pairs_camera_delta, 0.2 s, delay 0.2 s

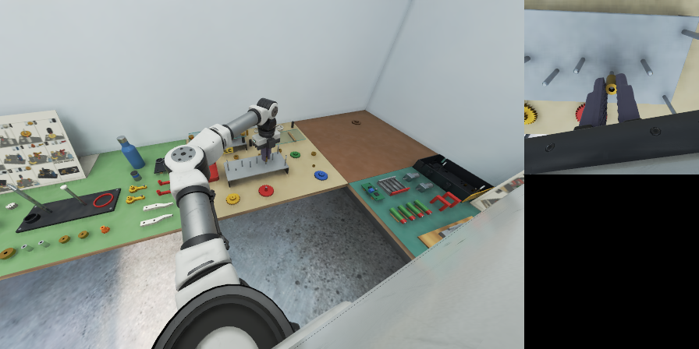R 17 -79 790, 0 71 70, 84 -38 39, 13. Base. Camera 590, 0 -71 -71

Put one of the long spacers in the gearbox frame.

position x=+0 y=+13 z=+13 grip=+15
